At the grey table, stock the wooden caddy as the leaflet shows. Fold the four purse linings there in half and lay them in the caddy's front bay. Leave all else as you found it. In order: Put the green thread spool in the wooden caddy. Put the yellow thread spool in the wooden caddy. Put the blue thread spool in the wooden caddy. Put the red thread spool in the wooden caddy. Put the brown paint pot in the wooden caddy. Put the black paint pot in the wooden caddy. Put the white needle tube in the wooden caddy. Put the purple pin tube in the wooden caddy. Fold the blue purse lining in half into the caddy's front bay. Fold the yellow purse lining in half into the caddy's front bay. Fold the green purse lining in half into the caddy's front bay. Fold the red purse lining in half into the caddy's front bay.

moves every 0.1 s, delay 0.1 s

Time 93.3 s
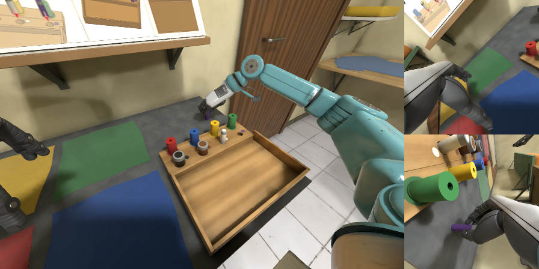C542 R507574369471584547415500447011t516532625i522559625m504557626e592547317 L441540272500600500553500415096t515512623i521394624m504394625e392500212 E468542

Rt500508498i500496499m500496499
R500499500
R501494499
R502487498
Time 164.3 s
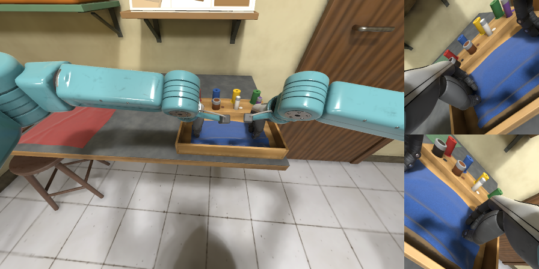C546 R544578328500600500507500600013t515533624i521561625m504561625e609534273 L497579329500600501493501400013t515467624i521439625m504439625e422524297 E504546

hold
R500498500t500492500i500506500m500506500 L500498500499500500500t500508500i500493500m500493500
R500496500499501501500t500484499i500514500m500512500 L500494501498501501500t500516500i500485500m500486500
R499493501498501501500t500480499i500518500m500516500 L501491502498501501500t500519500i500481500m500484500
R500492502498500501500t500488500i500512500m500512500 L501491503497500500500t500512500i500488500m500488500e502492499
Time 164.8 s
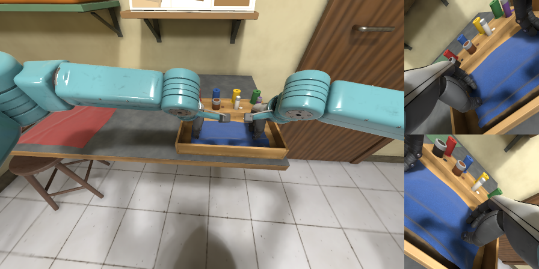C546 R544578328500600499507501600027t515526624i521568625m504567625e609534272 L497578329500600499493499400028t515475624i521432625m504432625e422523296 E504546

R500493505496500500500 L501494506496500500500t500505500m500495500
R501496507495500500500i500501500 L501497510494500500500
R501498511493500501500 L502499515493500500500
R502499514491500501500t500501500 L503500517493500501500t500499500
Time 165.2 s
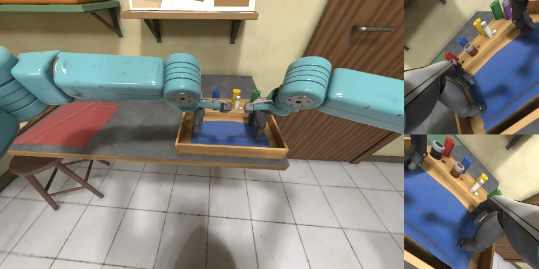C546 R544575329500600494507506600051t515514624i521579625m504579625e608532274 L498575331500600493492493401051t515486624i521420625m504421625e424522296 E504546

R502499513493500501500 L504500516494500501500
R502500509496500500500 L503500513496500500500
R501502505498500500500 L502501509498500500500
R501503504 L501503506499500500500
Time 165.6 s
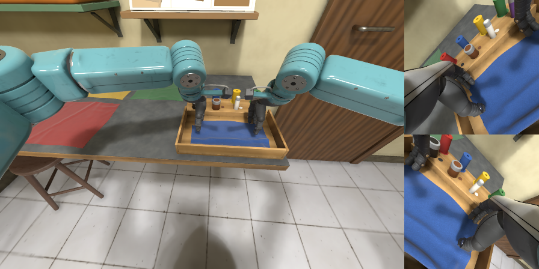C546 R545575334498599484507516598050t515514624i521579625m504579625e605532276 L499575337499599484493484402050t515486624i521420625m504421625e428523297 E504546

R501505503499500500500 L500505504499500500500
R500506502 L500506503
R500506501 L500506502
R500504500 L501505501
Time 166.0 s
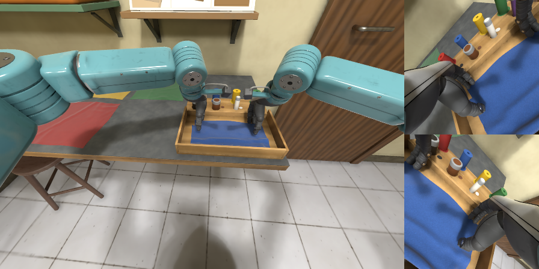C546 R545577335498598482507518598050t515514624i521579625m504579625e604533277 L499577339499598482492482402050t515486624i521420625m504421625e429524298 E504546

R501503500
Rm500501500
L500502500499500500500
hold
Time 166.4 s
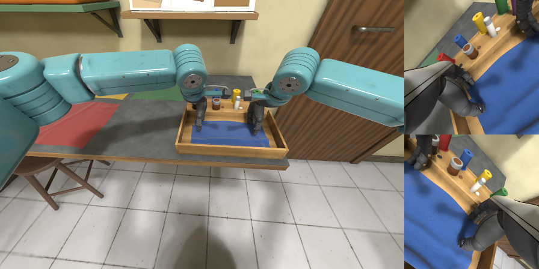C546 R545577335498599483507517598049t515514624i521579625m504579625e604533277 L499578340499599483493483402050t515486624i521421625m504421625e429525298 E504546

hold
R500503499 L500502498
R500503498 L500502497
R500503496i500501501 L500502496
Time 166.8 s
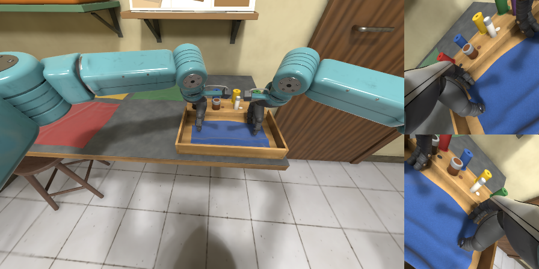C546 R545577335498599483507517598049t515514624i521579625m504579625e604533277 L499577340499599483493483402050t515486624i521421625m504421625e429525298 E504546

R500503495m501501501 L499502495
R500503495 L499502494
R501503496 L499502494i501501500
R501504496m499499500 L499502495i501501501
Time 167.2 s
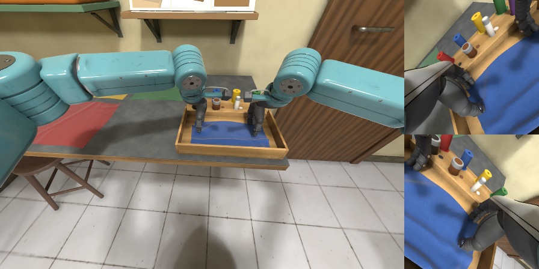C546 R545577334498599484507516598051t515514624i521581626m505580626e605533276 L499577338499599483492483402050t515486624i521420625m504421625e428524298 E504546

L500502496
R500504497i500498499
Rm500499499 L500503499i500501500
R500503499
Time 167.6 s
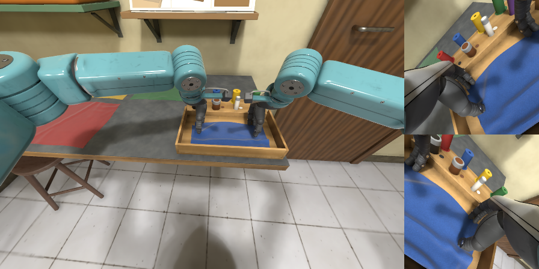C546 R545577333498599484507516598050t515514624i521579625m504579625e605533276 L499577337499599483493483402050t515486624i522420626m504421625e428524298 E504546

hold
Rm500501500
L499503498i499501500
R500502498i501500501 L499503497
Rm500501501 L499503496
R500503498 L499502496
